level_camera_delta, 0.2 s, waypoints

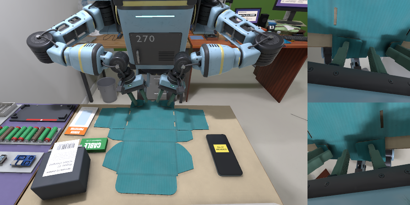R -69 462 604, 35 94 -2, -94 35 4, 44. L 41 463 600, -34 94 1, -94 -34 5, 45. Base. Camera 1293, -1 62 79, 100 1 0

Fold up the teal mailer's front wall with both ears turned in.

R501503499 L499503499500500500499 B500500500
